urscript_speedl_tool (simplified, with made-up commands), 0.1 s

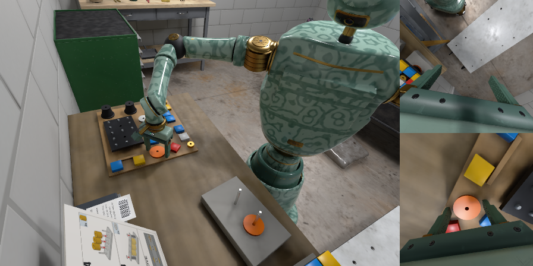R -118 603 559, 0 100 -1, -92 0 38, 73. L 612 368 142, 0 100 0, 92 0 -40, 110. Base. Camera 625, 5 67 74, 100 -7 0

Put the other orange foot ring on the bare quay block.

right: speedl(in_tool([-0.006, 0.000, -0.003, -0.02, 0.01, 0.01]), a=5)
right: rq_move(179)
left: speedl(in_tool([0.000, 0.000, 0.000, 0.00, 0.00, 0.00]), a=5)
left: rq_move(0)
set_base([0.000, 0.000, 0.00])
